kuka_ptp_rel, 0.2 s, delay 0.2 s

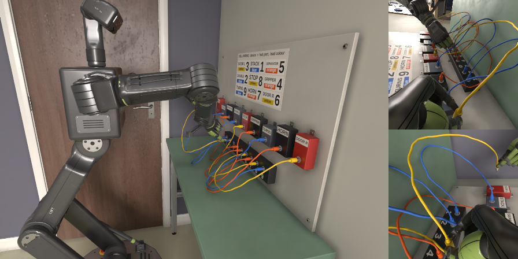R joints 100 14 -124 97 21 -27 35, 553 57 144, 71 -2 -71, 3 100 -1, 2, tips 12 34 125, 16 57 126, 7 45 63, -10 43 56, -22 42 51. L joints 68 80 -68 93 125 -47 -107, 532 383 242, 71 1 -71, -2 100 -1, 2, tips 14 -34 124, 16 -57 125, 6 -45 64, -10 -43 56, -22 -42 52. Torso joints 447. Base. Camera 176 -890 497, 23 93 -29, 97 -24 2

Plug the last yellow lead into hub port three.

R: PTP_REL {A1 -1.67, A2 -3.45, A3 -0.21, A4 -5.33, A5 1.23, A6 1.54, A7 -0.75}
R: GRIP(0.4)
L: PTP_REL {A1 0.08, A2 -3.81, A3 0.48, A4 -4.86, A5 -0.69, A6 -0.96, A7 -1.13}
L: GRIP(0.4)
L: SET_thumb({thumb_x -0.1, thumb_y -1.9, thumb_z -0.3})
L: SET_index({index_x 0.1, index_y 2.4, index_z -0.3})
L: SET_middle({middle_x 0.0, middle_y 1.0, middle_z 0.5})
L: SET_little({little_x -0.5, little_y 1.0, little_z 1.3})
